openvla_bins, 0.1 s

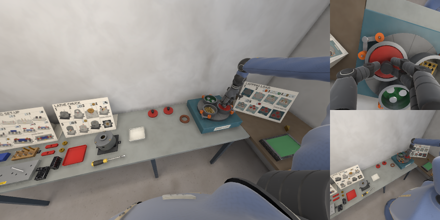R 548 -52 988, 1 69 73, -91 31 -28, 25, tips 0 -24 174, 15 24 176, -15 24 177. Base. Head -12 46. Camera 856, -1 -69 -72

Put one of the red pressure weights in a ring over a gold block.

127 121 121 128 128 128 81 128 126 128 128 130 128 128 130 128 128 128 128 128 128
